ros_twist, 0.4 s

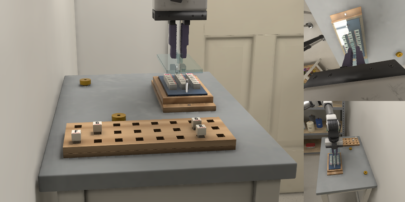R 528 -318 963, 0 -1 -100, 93 -36 1, 11. Base. Camera 1052 552 1168, -44 -84 -30, -88 47 0

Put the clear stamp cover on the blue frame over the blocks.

twist: {linear: {x: -0.015, y: 0.007, z: -0.017}, angular: {x: 0.00, y: 0.00, z: 0.00}}
gripper: {position: 0.000}
cmd_vel: {linear: {x: 0.000, y: 0.000}, angular: {z: 0.000}}
